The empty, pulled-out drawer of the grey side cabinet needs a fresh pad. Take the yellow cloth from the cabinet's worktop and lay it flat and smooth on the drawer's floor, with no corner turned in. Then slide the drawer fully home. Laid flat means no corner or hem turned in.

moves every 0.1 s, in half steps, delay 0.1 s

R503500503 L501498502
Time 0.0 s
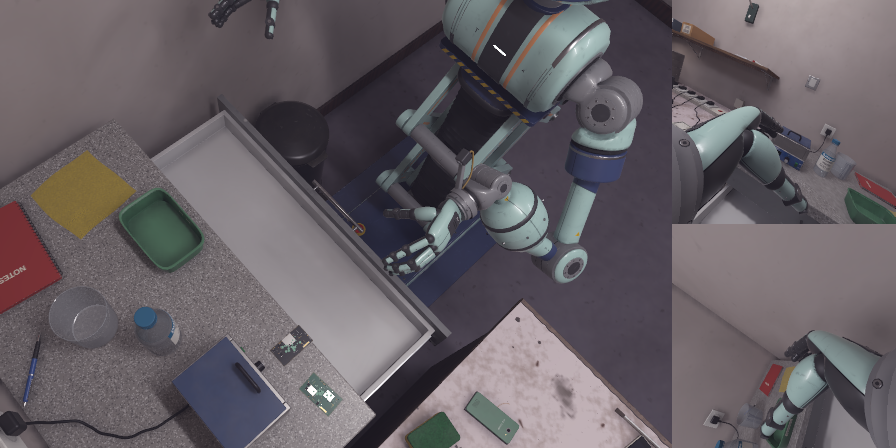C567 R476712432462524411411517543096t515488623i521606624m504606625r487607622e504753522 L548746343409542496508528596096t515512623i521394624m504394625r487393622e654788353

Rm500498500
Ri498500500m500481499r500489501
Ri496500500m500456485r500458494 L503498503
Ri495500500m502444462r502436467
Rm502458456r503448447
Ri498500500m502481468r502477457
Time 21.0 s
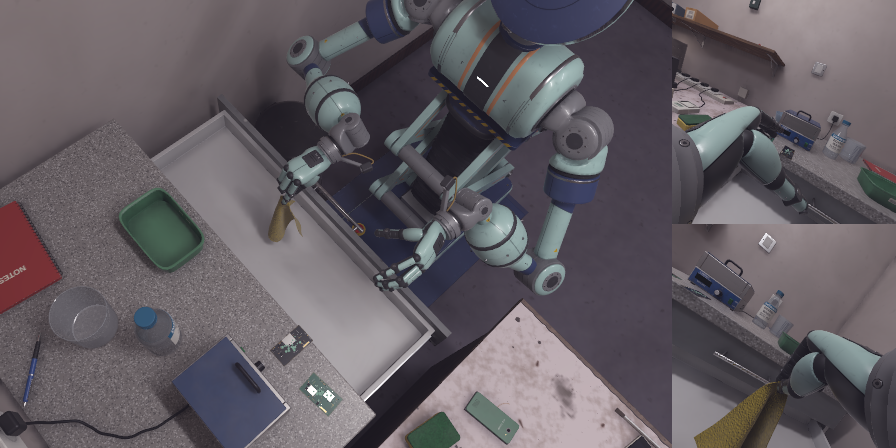C567 R499799385454581464436441450000t512540625i518549625m506545563r490543555e512802489 L548772343409542496508528596096t515512623i521394624m504394625r487393622e654813353

hold
hold
hold
hold
hold
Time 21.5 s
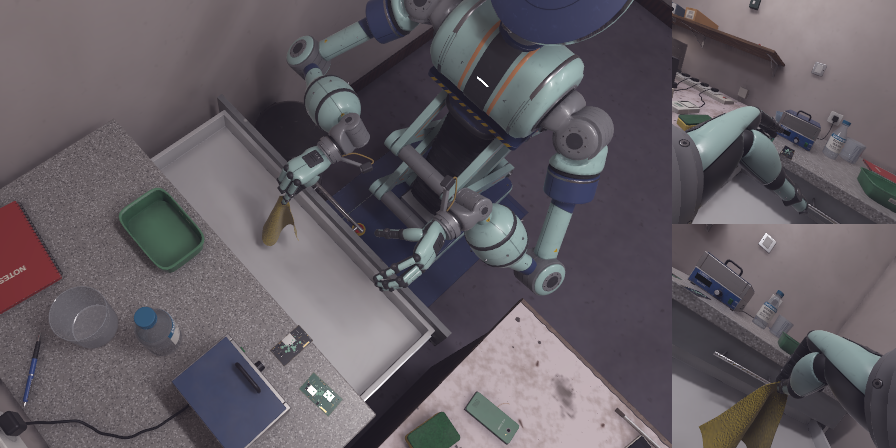C567 R499799385454581464436441450000t512540625i518549625m506545563r490543555e512802489 L548772343409542496508528596096t515512623i521394624m504394625r487393622e654813353

hold
hold
hold
hold
hold
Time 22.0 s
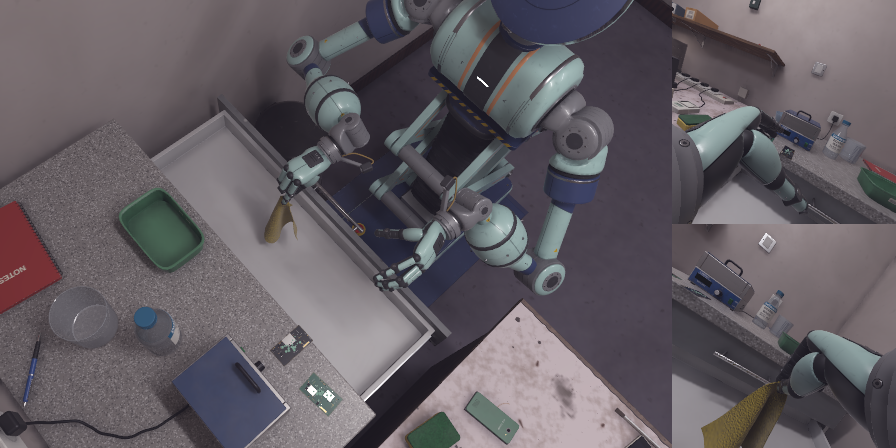C567 R499799385454581464436441450000t512540625i518549625m506545563r490543555e512802489 L548772343409542496508528596096t515512623i521394624m504394625r487393622e654813353

hold
hold
hold
R500518503503500497500
R495536507505500493500
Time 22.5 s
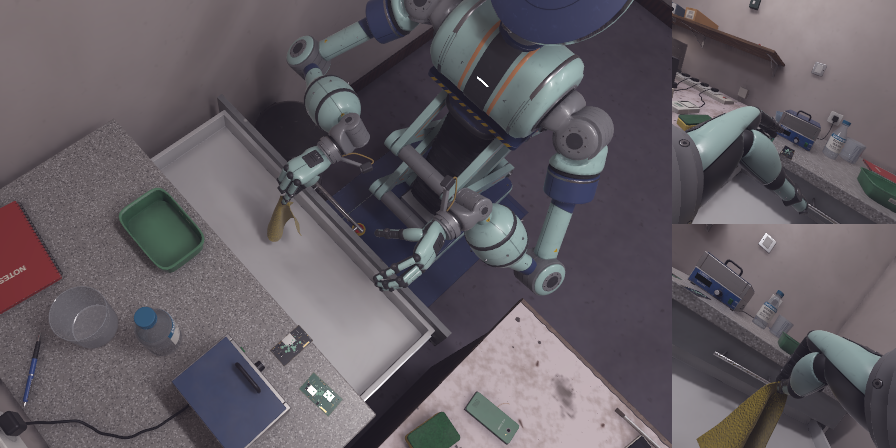C567 R499799385454581464436442450000t512540625i518549625m506545563r490543555e512802489 L548772343409542496508528596096t515512623i521394624m504394625r487393622e654813353

R489546515508500491500
R486544520508500491500
R482540528508500491500e495492528
R477536535506500492500
R474532538506500492500
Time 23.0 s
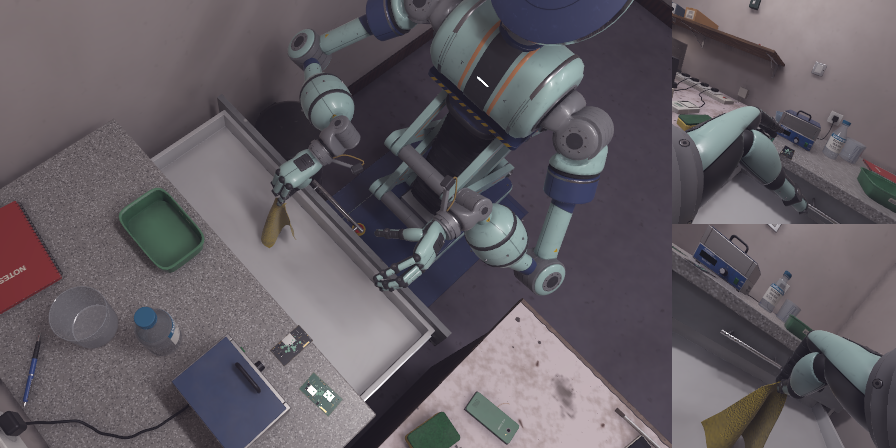C567 R496811389461587470431450447000t512541625i518549625m506545563r490543555e513802495 L548771343409542496509528596096t515512623i521394624m504394625r487393622e654813353

R474532538506500492500
R476532536506502492500
R475530535506504492500
R472530532505510493500
R469532529505518493500
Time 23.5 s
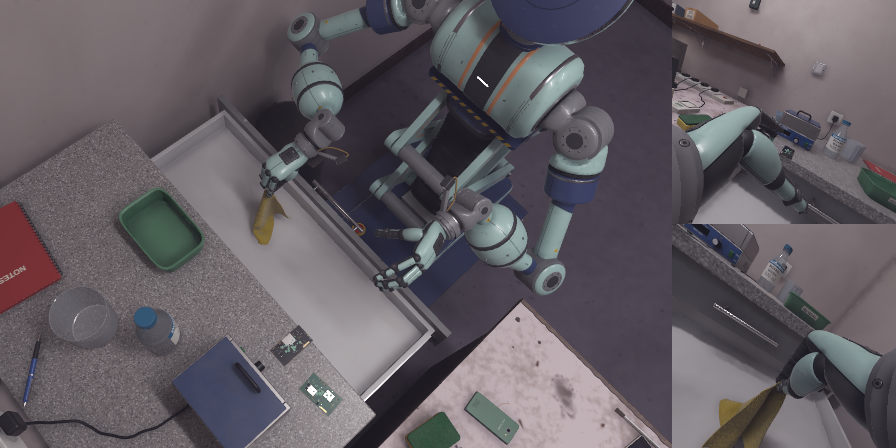C567 R489820399467591475427458446000t512541624i518549625m506545563r490543555e512800506 L548772343409542496509528596096t515512623i521394624m504394625r487393622e654813353

R468534527503522495500e502506493
R467532526503522495500
R465532527503522495500
R466530524503522495500
R466528521503524495500
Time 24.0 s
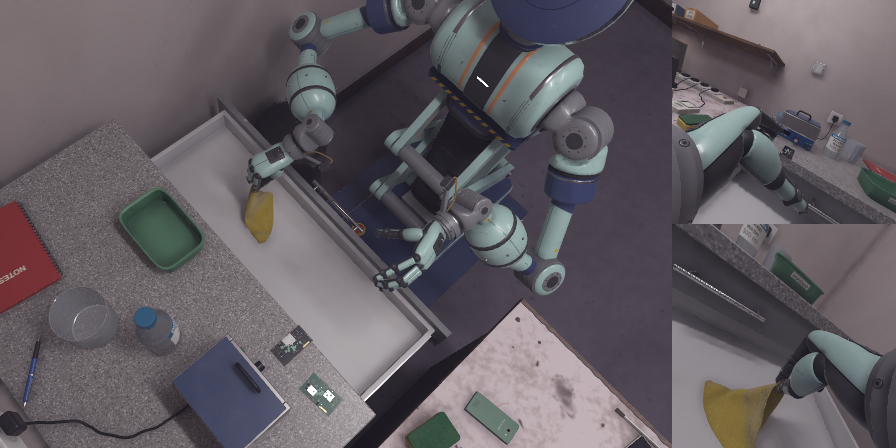C567 R480829406468593484416464459000t512541624i519549625m506545563r490543555e513801508 L548772343409542496509528596096t515512623i521394624m504394625r487393622e654813353

R465522517503528495500
R465520514500530494500
R464516513500532494500
R462516514502532496500
R461516513502532496500
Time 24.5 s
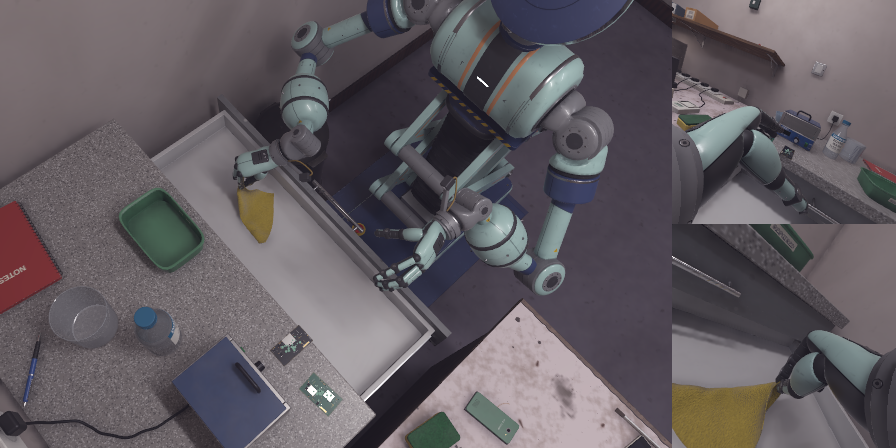C567 R470835410471595494406470482000t512541624i519549625m506545563r490543555e515804503 L548772343409542496508528596096t515512623i521394624m504394625r487393622e654813353

R461518513500532497500
R461516513500532497500e500502450
R465516512502530496500
R468514509500524494500
R467518510499518496500
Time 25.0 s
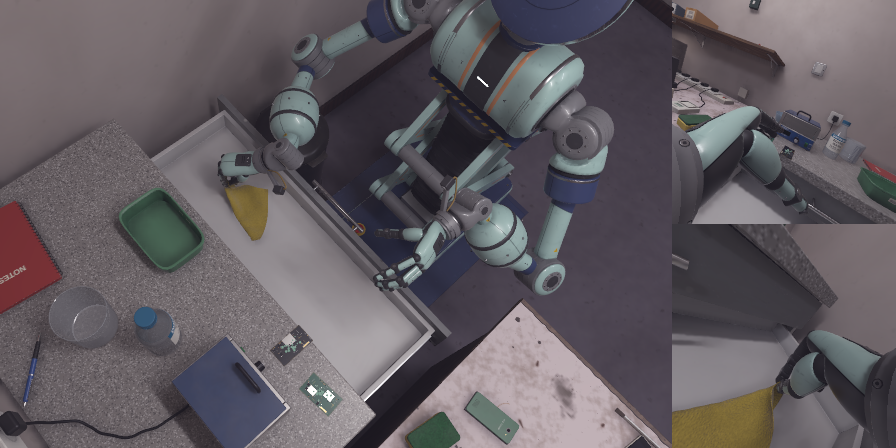C567 R460840413474597502404474508000t512541624i519549625m506545563r490543555e515805494 L548772343409542496508528596096t515512623i521394624m504394625r487393622e654813353

R465520512499514498500
R465526512499512498500
R467526510500510497500
R467526510500510497500
R467526510499510498500
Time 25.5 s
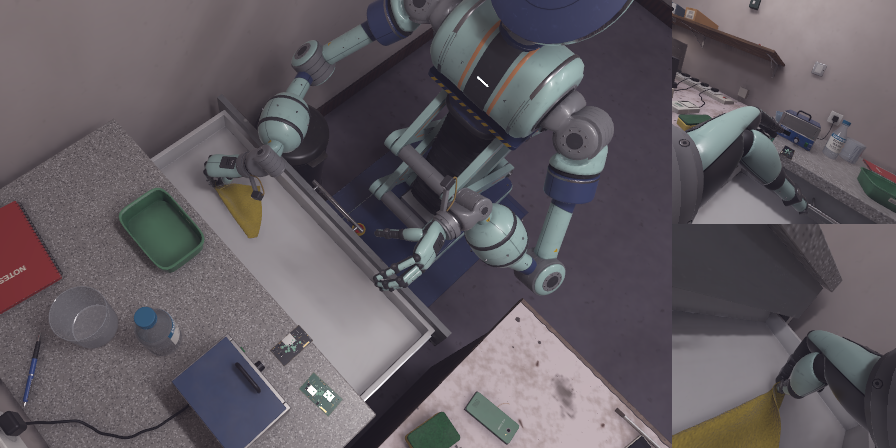C567 R451847415478597505405477519000t512541624i519549625m506545563r490543555e515805489 L548772343409542496508528596096t515512623i521394624m504394625r487393622e654813353

R467526510499510498500
R467526510499510498500
R471522509499508498500
R475518508499506498500
R487510506499504498500
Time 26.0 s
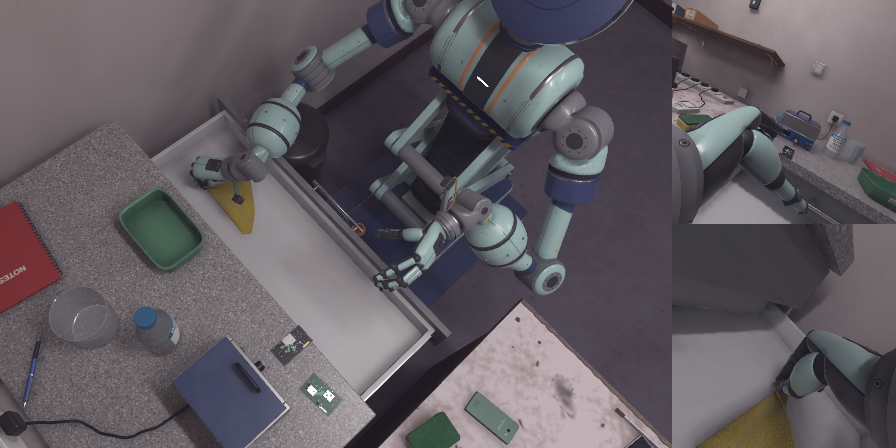C567 R442854418480598506406479528000t511541624i519549625m506545563r490543555e515805484 L548772343409542496508528596096t515512623i521394624m504394625r487393622e654813353

hold
hold
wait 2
Li499500500m500507500r500502500
Li497500500m500533494r500520501
Li495500500m501556473r501552487
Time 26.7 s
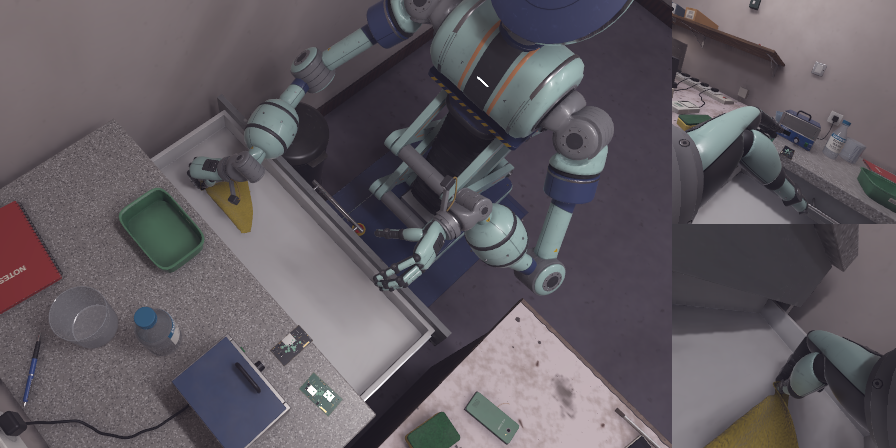C567 R441855418480598506406480529000t511541624i519549625m506545563r490543555e515804483 L548772343409542496508528596096t515512623i521394624m504398625r487395622e654813353

Li495500500m502551457r502563458
Lm502529460r502543447
Lr502515460
Lm501503491r501502485
Lm500500494r500500494
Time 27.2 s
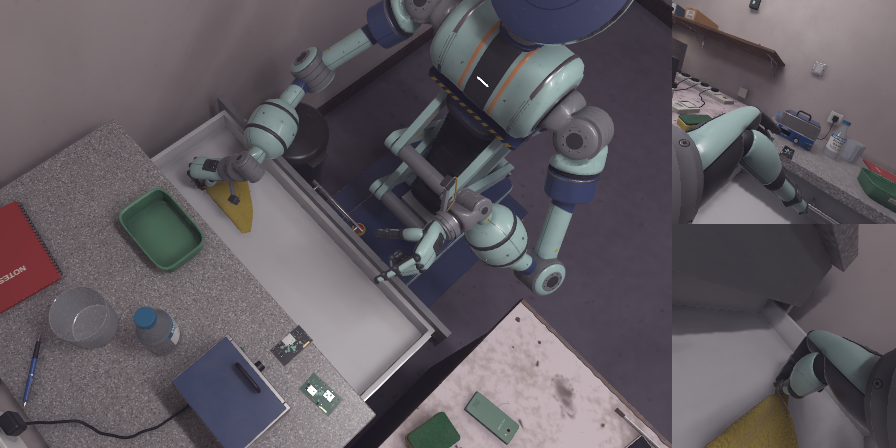C567 R441855418480598506406480529000t511541624i519549625m506545563r490543555e515805483 L548772343409542496508528596071t515512623i515395624m506456579r490460570e654813353

hold
R503494500 L500500506t500498501i500507502
R512478495500494503500 L489504518500504500500t500495502i500511502
R521458490501486507500 L475508532499510498500t500492501i500513501
R531438487502480509500e489490515 L461512547499516496500t500490501i500512500
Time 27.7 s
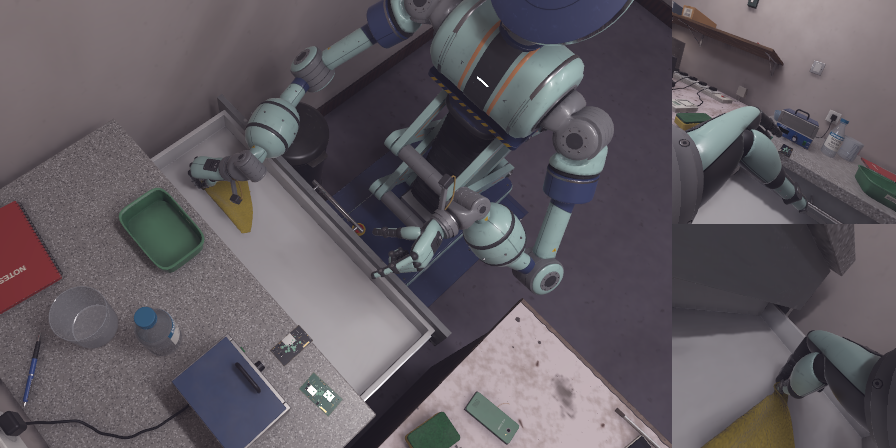C567 R442852417479598505406478526000t511541624i519549625m506545563r490543555e515804483 L546772345409542497510528595064t515509624i515403626m506456574r490460566e653814354

R537422482501474510500e484486519 L450518561499518496500t500489500i500510500
R539416477501472510500e486484517 L445522568499520496500t500489500i500510500
R541416478501472510500e488486513 L442524571499522496500t500489500i500505500
R541414478501472510500e487484509 L440530568500524494500t500489500i500504500
R543414479502472511500e485482507 L438538563500524494500t500499500i500503500
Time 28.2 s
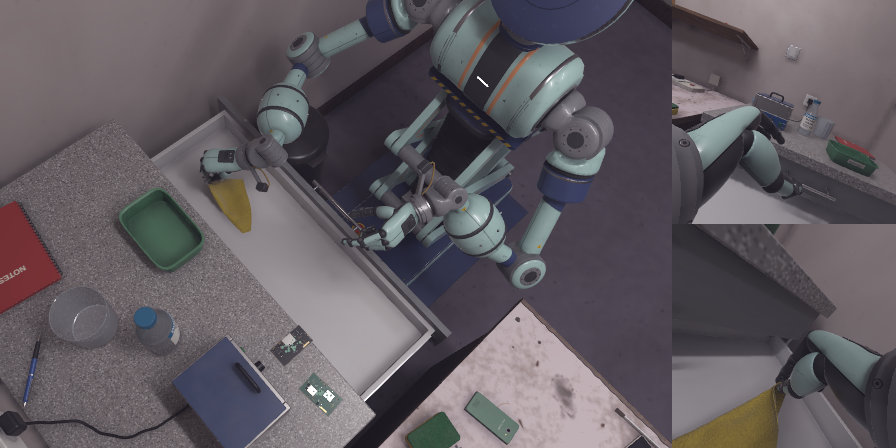C567 R451832411469595500405469504000t511541624i519548625m506545563r490543555e512802492 L532778362412546512528528592040t515492625i515418625m506456574r490460566e644816357

R541416480499470511500 L441544554500526497500t500495500i500509500m500500499r500500498
R542420485499470511500 L443550544500528497500t499500500i500502500m500500501r501500500
R543422489498468510500 L446556536502530499500t500497500e492490488
R544424493498466507500 L448560529500530500500t500498500m500500501r500500501e493486482
R544426496497466505500 L449564523500530500500e490484482
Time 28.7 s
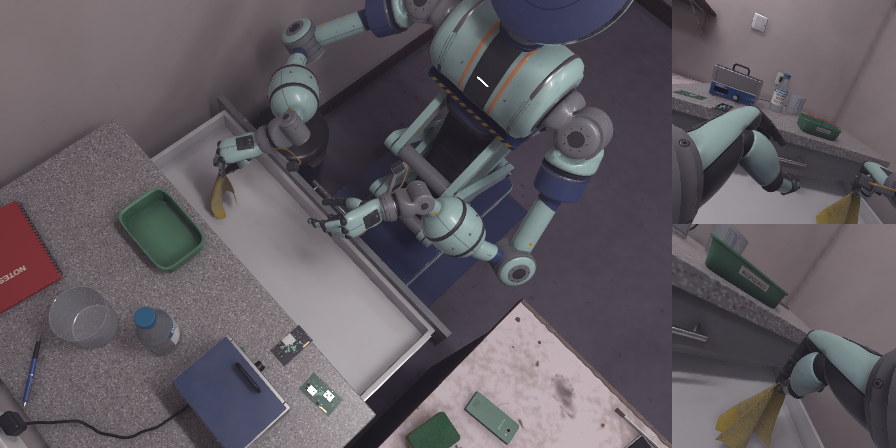C567 R462811407461592490411460478000t511541624i519548625m506545563r490543555e508797499 L517791375419548534550527582034t515488625i515422626m506456575r491460566e638816359

R544426496495466507500 L449564523502530499500e482480482
R544424496497464508500 L452560520502528499500e475476480
R543426498497466508500 L457552518501524502500e472476479
R541432496495468507500 L469540513501518502500
R536442496497472505500 L481526508500512500500
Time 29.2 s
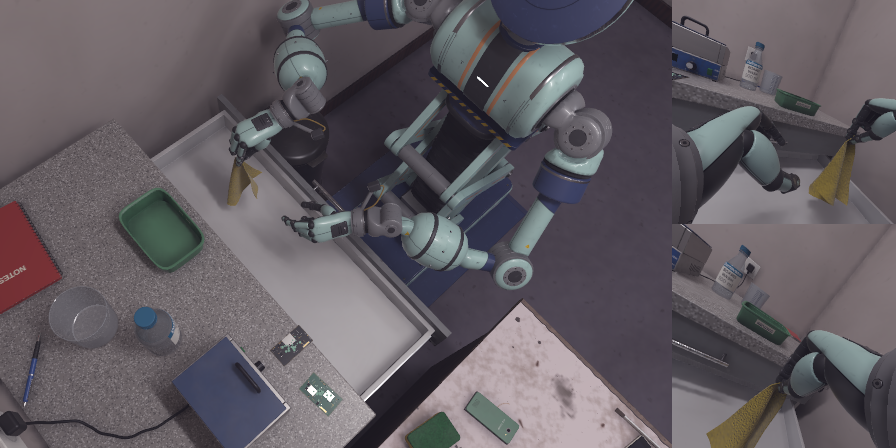C567 R473792405460588475425453454000t510541624i519548625m506545563r490543555e505789508 L504807381430548552568526568032t515486625i515421626m506456575r490460566e635812355

R526454499498480504500 L491510505
R518470500498486501500
R510486502
R504494502498498501500
hold
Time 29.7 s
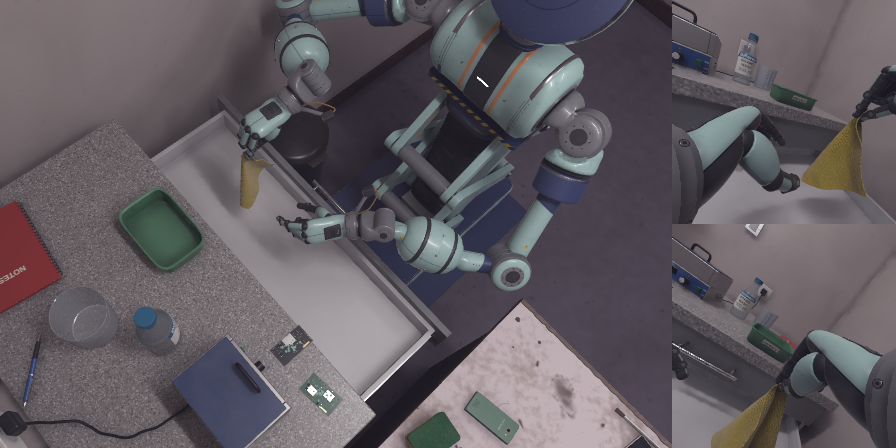C567 R478784404462587468433450444000t509543623i519548625m506545563r490543555e503784511 L503809382432548555571526566032t515486625i515421626m506456575r490460566e633810354

R501500502
hold
hold
L504498505
hold
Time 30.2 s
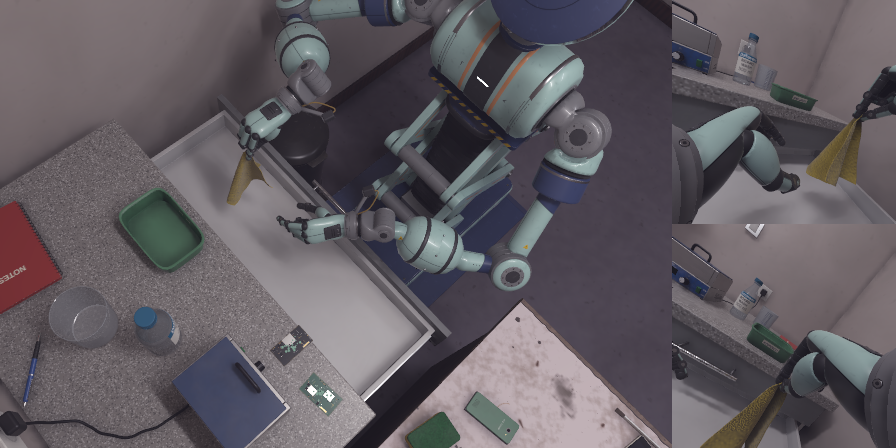C567 R478784404461587468434450444000t508543623i519547624m506545563r490543555e503784511 L503809382432548555571526566032t515486625i515421626m506456575r490460566e633810354

L504498505
hold
hold
hold
hold
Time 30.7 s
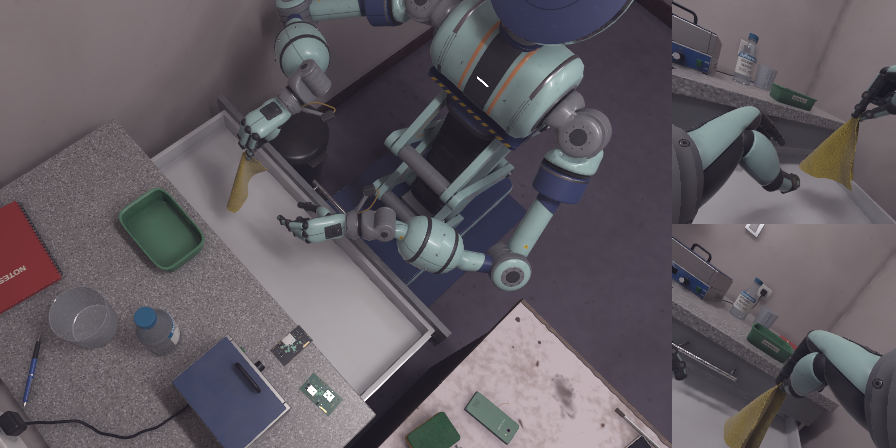C567 R478784404461587468433450444000t508543623i519547624m506545563r490543555e503784511 L503809382431548555571526566032t515486625i515421626m506456575r490460566e633811354

hold
hold
hold
hold
hold
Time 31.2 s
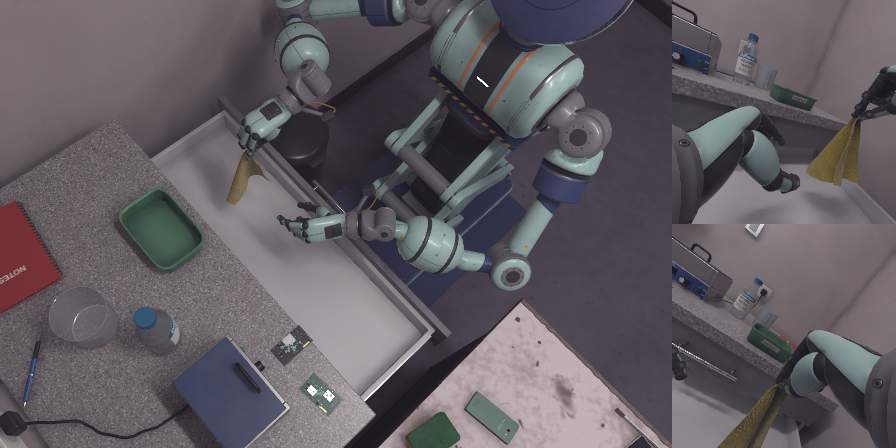C567 R478784404461587468433450444000t508543623i519547624m506545563r490543555e503784511 L503809382432548555571526566032t515486625i515421626m506456575r490460566e633811354

hold
hold
hold
hold
hold
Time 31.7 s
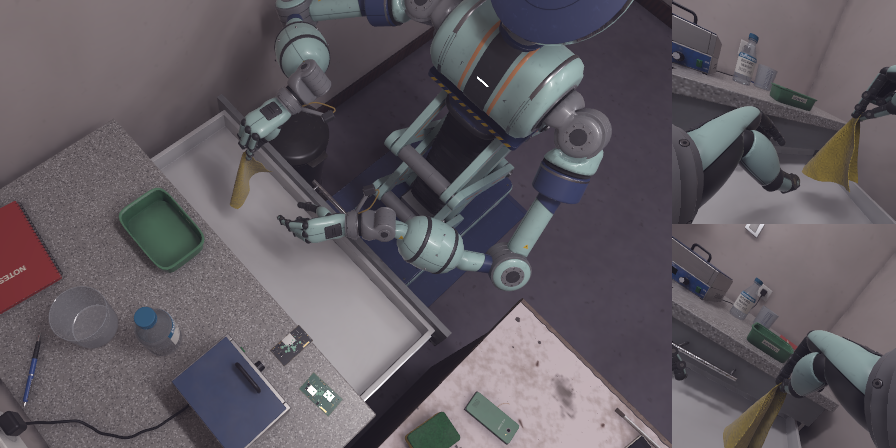C567 R478784404461587468433450444000t508543623i519547624m506545563r490543555e503784511 L503809382432548555571526566032t515486625i515421626m506456575r490460566e633811354

hold
hold
hold
hold
hold
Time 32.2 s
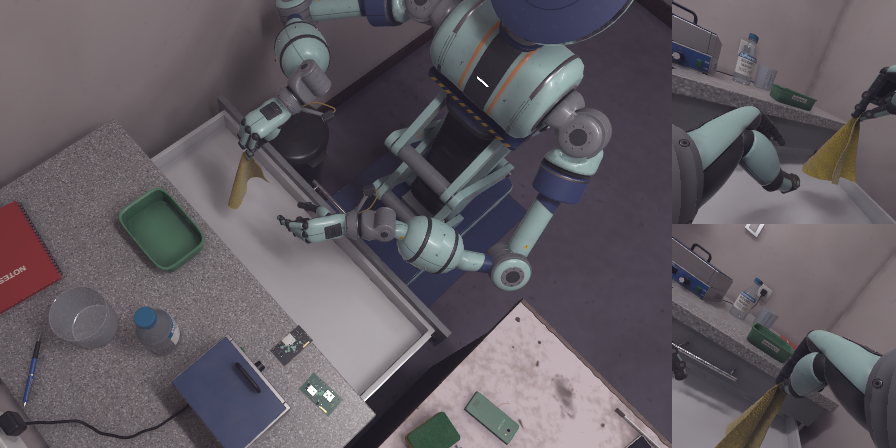C567 R478784404461587468433450444000t508543623i519547624m506545563r490543555e503784511 L503809382432548555571526566032t515486625i515421626m506456575r490460566e633811354

hold
hold
hold
hold
hold
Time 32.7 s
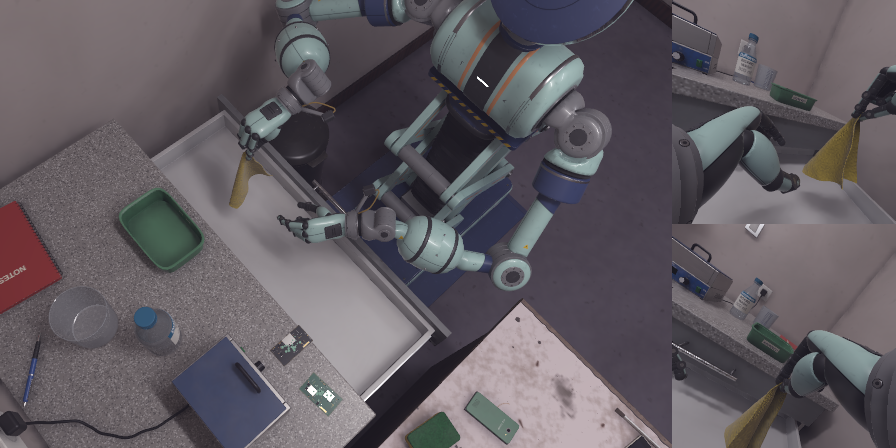C567 R478784404461587468433450444000t508543623i519547624m506545563r490543555e503784511 L503809382432548555571526566032t515486625i515421626m506456575r490460566e633811354

hold
hold
hold
hold
hold
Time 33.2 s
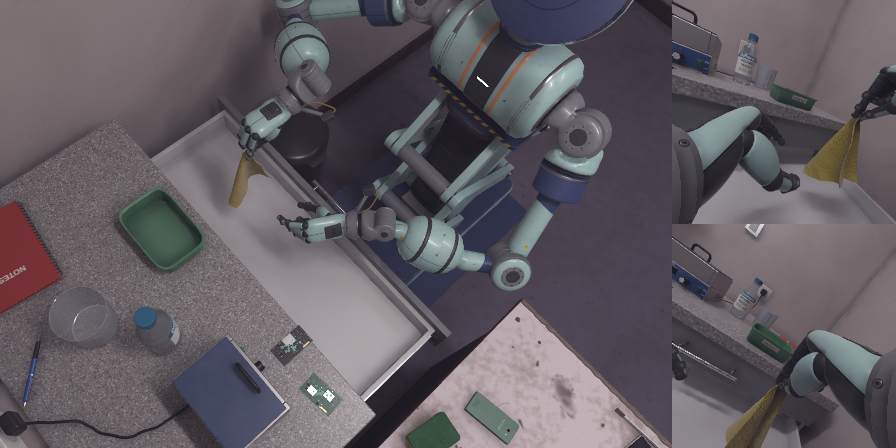C567 R478784404461587468433450444000t508543623i519547624m506545563r490543555e503784511 L503809382432548555571526566032t515486625i515421626m506456575r490460566e633811354

hold
hold
hold
hold
hold
Le490486488
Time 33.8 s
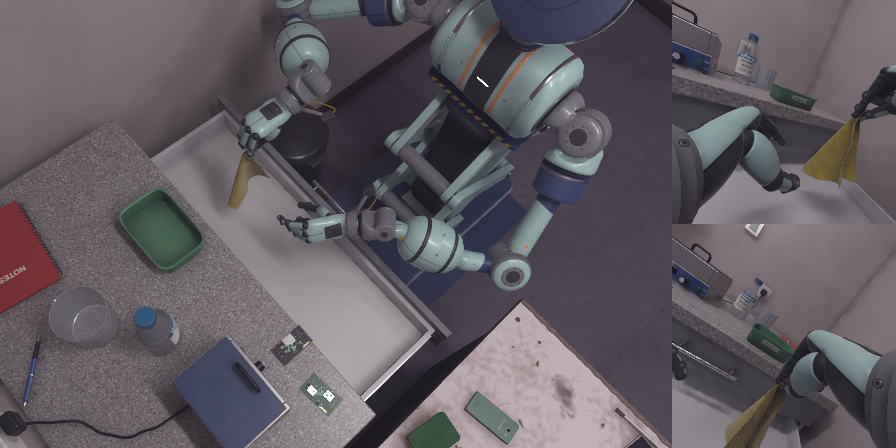C567 R478784404461587468433450444000t508543623i519547624m506545563r490543555e503784511 L503809382432548555571526566032t515486625i515421626m506456575r490460566e633811354

Le488470474
L501496502e487458461
Le485452458
Le483450459
L501498502e483448462
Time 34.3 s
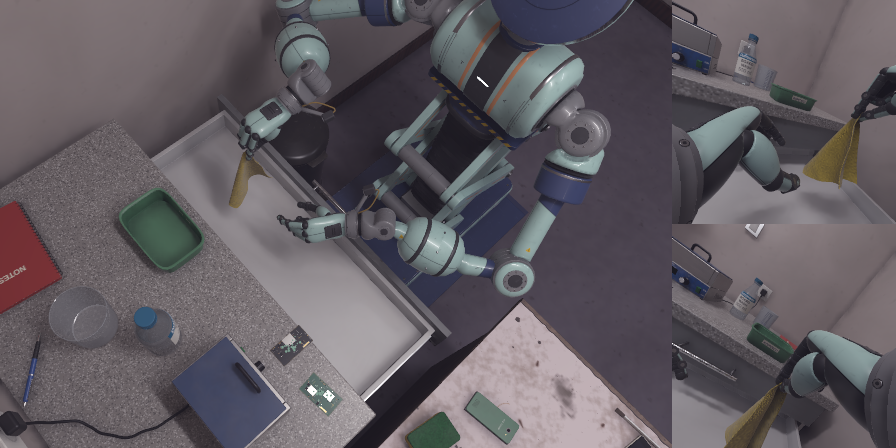C567 R478784404462587468433450444000t508543623i519547624m506545563r490543555e503784511 L503809382431548555571526566032t515486625i515421626m506456575r490460566e632804348

Le481450469
L501498502e481452472
L500498506t500497500i500502500e479460479
L497500515502494499500t500495500i500505500e477484498
L495498528506486498500t500495500e474512519
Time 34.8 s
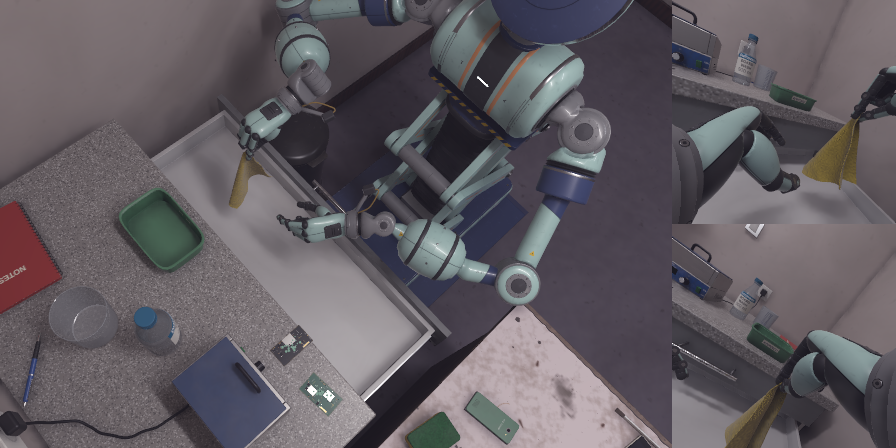C567 R478784404461587468433450444000t508543623i519547624m506545563r490543555e503784511 L503809382432548555571526566032t515486625i515421626m506456575r490460566e630793340

L492498546507480496500t500495500i500505500e467534539
L489500557510474497500t500498500e458544555
L485500563510468497500t500500499i500501500e451546569
L484498567510466497500t500499500i500501500e444546579
L485500566510468497500t500498500e443540581
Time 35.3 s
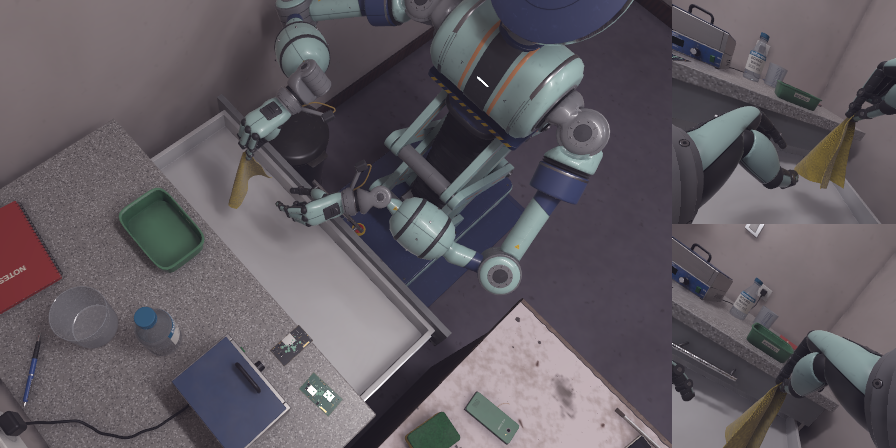C567 R478784404461587468434450444000t508543623i519547624m506545563r490543555e503784511 L500809393423547544557519580023t515480625i515427626m506456575r490460566e622801350

L484502556510472497500
L484504540507478496500t500499500
L485504529505486496500
L483506520502492499500
L480508517
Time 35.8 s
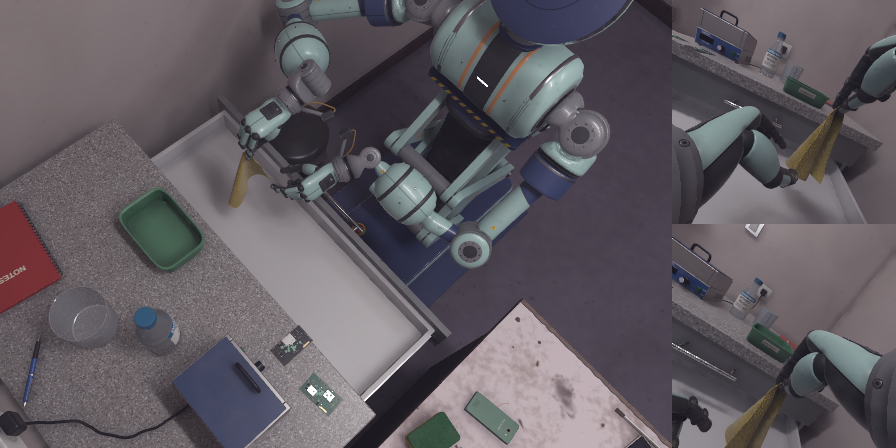C567 R478784404461587468433450444000t508543623i519547624m506545563r490543555e503784511 L495810405417547530539511592021t515479624i515428626m506456575r490460566e611808367

L479512515
L478512514
L479512510e481490511
L482508507
L491504505
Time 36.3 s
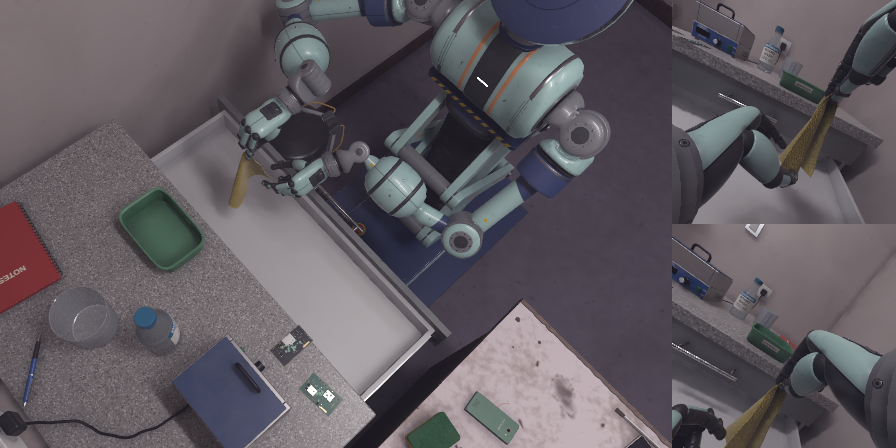C567 R478784404461587468433450444000t508543623i519547624m506545563r490543555e503784511 L489813408416547529537510592021t515479624i515428626m506456575r490460566e607808373

hold
hold
hold
L501498502t500498500i500503500
Lt500495500i500505500
Li500505500
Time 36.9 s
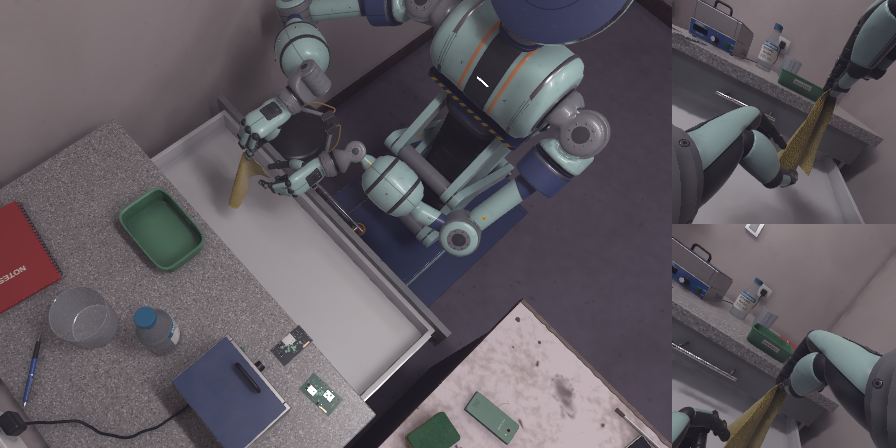C567 R478784404461587468433450444000t508543623i519547624m506545563r490543555e503784511 L488814408416547529537511592020t515478624i515429626m506456575r490460566e606808374

Lt500495500i500506500
Lt500496500i500506500
Lt500496500i500506500
Lt500496500i500506500
Lt499496500i500506500
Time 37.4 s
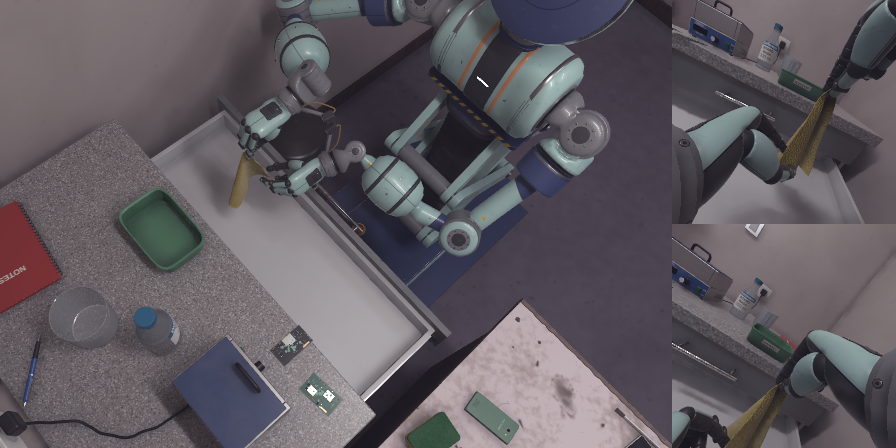C567 R478784404461587468433450444000t508543623i519547624m506545563r490543555e503784511 L488814408416547529538511592009t516471624i516438626m506456575r490460566e606808374

Lt499496500i500506500
Lt500495500i501506500
Lt500495500i501507500
Lt500495500i501506499
Lt500495500
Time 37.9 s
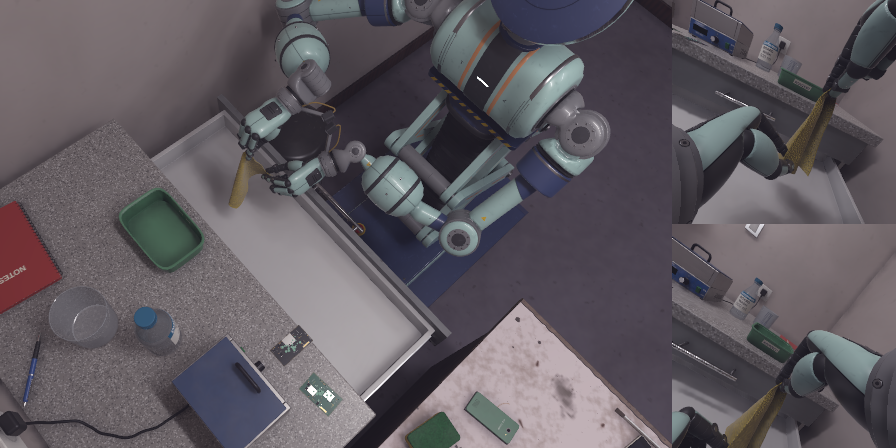C567 R478784404461587468433450444000t508543623i519547624m506545563r490543555e503784511 L488814408416547529538511592000t515464625i516447626m506456575r490460566e606808374

Lt500495500i501505499
Lt500494500
Lt500493500
Lt500492499
Lt500493497
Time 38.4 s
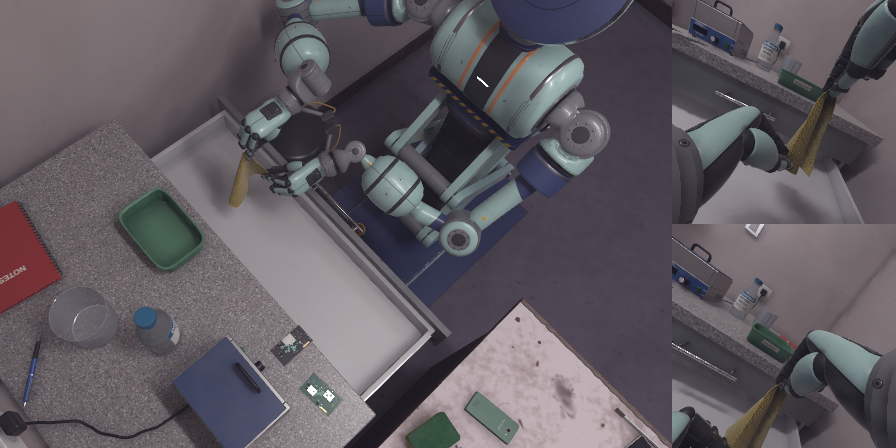C567 R478784404461587468433450444000t508543623i519547624m506545563r490543555e503784511 L488814408416547529538511592000t515461626i517447626m506456575r490460566e606808374

Lt501488495i502512496m500500497r500499498
Lt502483493i503518493r500500497
Lt502482493m500500497r500500497
Lm500500497r500500497
Lm500500497r500500497
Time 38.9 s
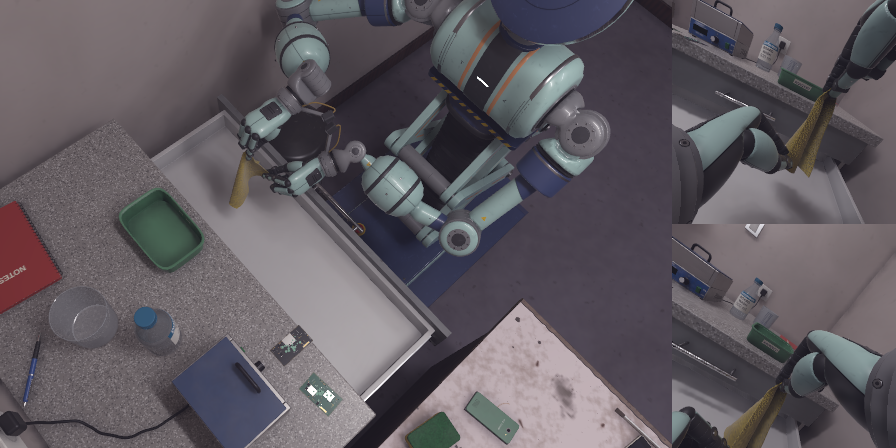C567 R478784404462587468433450444000t508543623i519547624m506545563r490543555e503784511 L488814408416547529538511592000t514460625i516448626m506456571r490460563e606808374

Lm500500497
Lm500500497r500499497
Lm500500497
R503500503499500498500 L507498496499502498500m500500497r500499497
R504504502498498494500 L515500487493502495500m500500497r500499497
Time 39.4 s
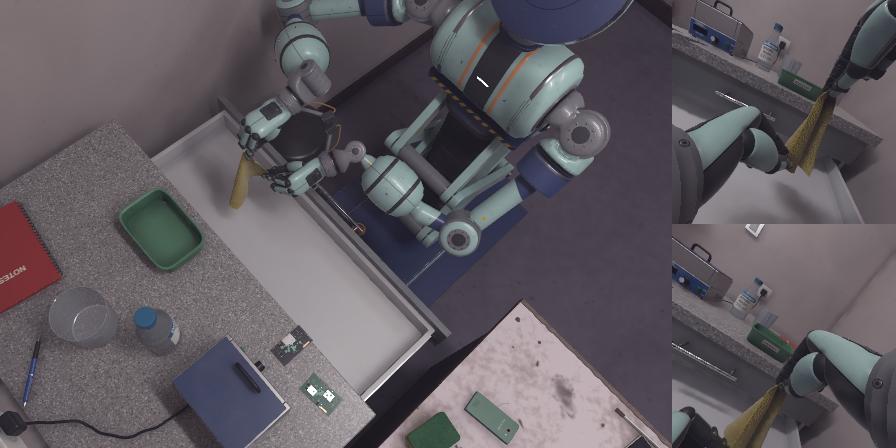C567 R478784404462587468433450444000t508543623i519547624m506545563r490543555e503784511 L488814408416547529538511592000t514460625i517448626m506456567r490459559e606808374

R508510501496496493500 L526502478489504491500m500500497
R511514501496494493500 L532504473485504489500m500499498r500499499
R513516502495494491500e503502503 L535502470484506487500m500499498r500499499e516482454
R514518501495494488500 L538500467481506484500e517476449
R516524500495494488500 L540498463480508483500e517474449
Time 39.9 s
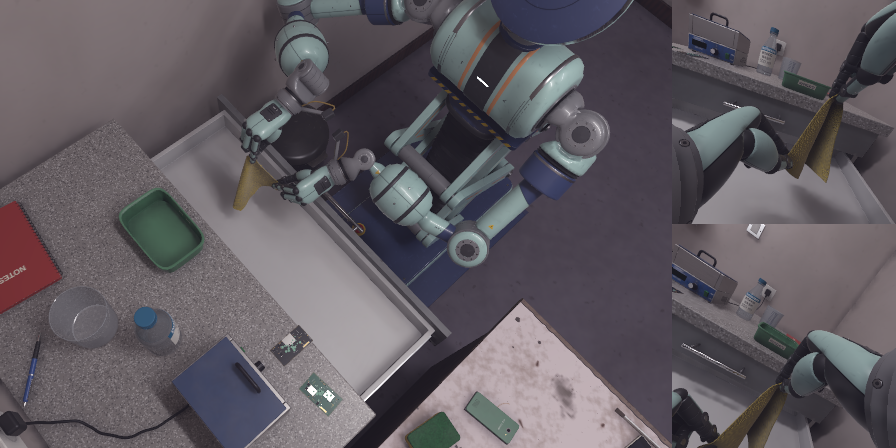C567 R480788404469588464432453443000t508543623i519547624m506545563r490543555e504785514 L495815402422557526542517589000t514460625i517448626m506455563r490457556e610806366

R517528498495492488500 L541498462480508483500e519474452
R518528500494492490500 L541498462480508483500e521472453
R521530500492492488500 L541494462479508481500e519470455
R523532499494492487500 L541494462479508481500e518468456
R523534496494492487500 L538494462477506483500e515466459
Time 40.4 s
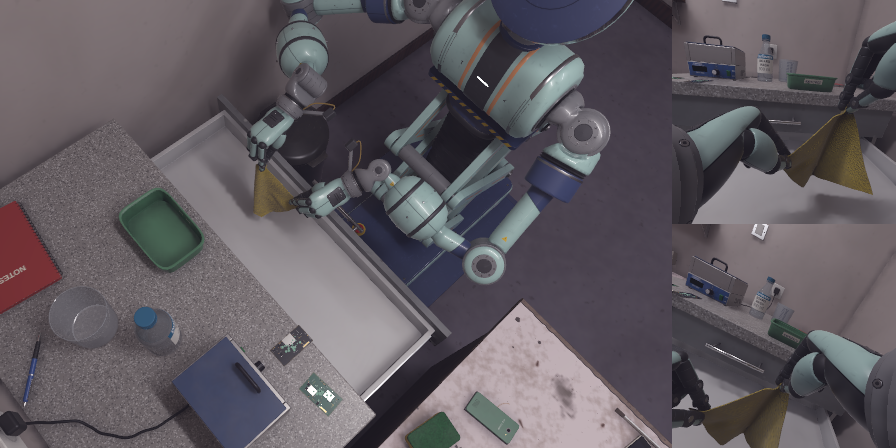C567 R486796403482589458432458441000t508543623i519547624m506545563r490543555e507786519 L506816391434573519552526581000t513459625i517448626m506455562r490457555e615800354

R525534495494494487500 L537494463477506483500
R526536496494494487500 L535494464479508481500
R526534496495492488500 L532490467479508481500
R525534495495492488500i501489495 L529490472480506483500
R526534493495494491500 L528492474481506484500
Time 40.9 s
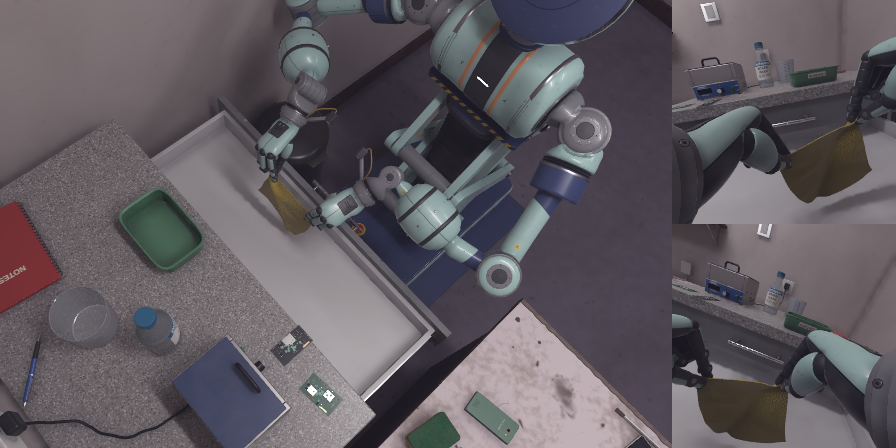C567 R493805401495588453431463438000t507544623i519546624m506545563r490543555e510790521 L515814381447584507561532572000t513459625i517448626m506455562r490457555e619792344

R526532493495494491500 L523492478484506485500
R522528495496496493500 L520492477485504486500e502470480
R519524494496496493500i502490495 L517492483485504489500
R515518495 L514494488491504492500i503518493
R507508499t511512497 L509496495496502495500
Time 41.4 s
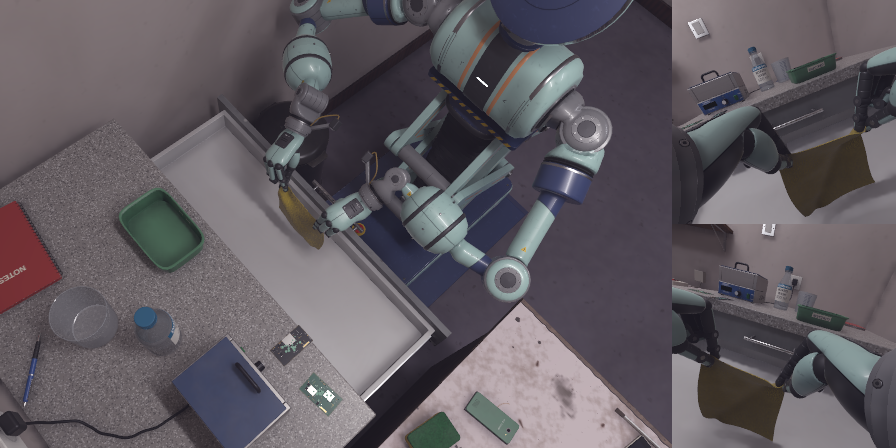C567 R499813398505586449431466436000t505545622i518544623m506545563r490543555e513794522 L520813376457590498568534564000t516459625i517447626m506455562r490457555e621785339

L503496497
R500500506502500499500
hold
hold
hold
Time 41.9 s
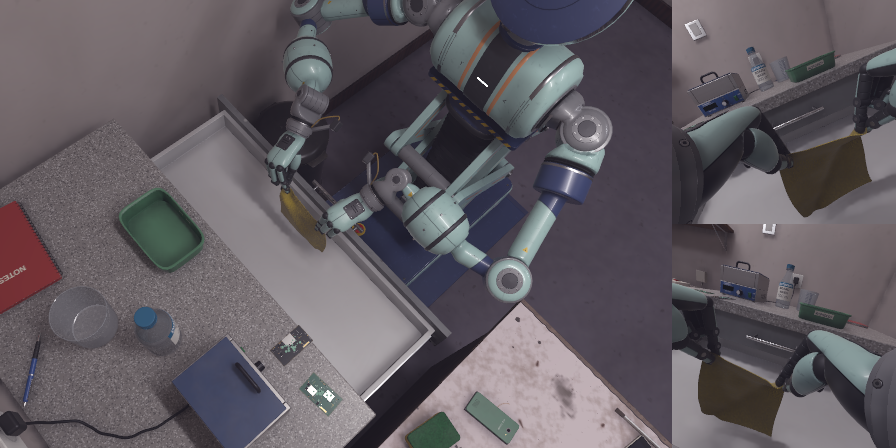C567 R500813398506586449431466436000t505546622i518545623m506545563r490543555e513795522 L520813375459591497569534564000t516460625i516447626m506455562r490457555e621784338

hold
hold
hold
hold
hold
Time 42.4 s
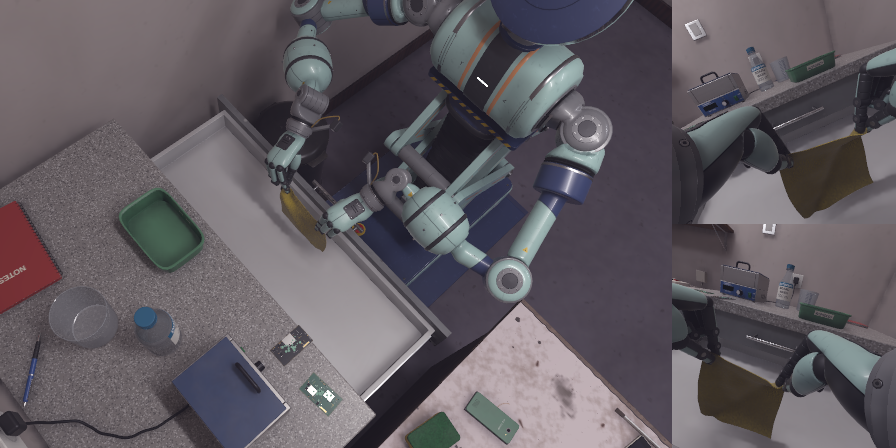C567 R500813398506586449431466436000t505546622i518545623m506545563r490543555e513795522 L520813375459591497569534564000t516460625i517447626m506455562r490457555e621784338

hold
hold
hold
R501518504 L503516503
R502536506503500500500 L504536505
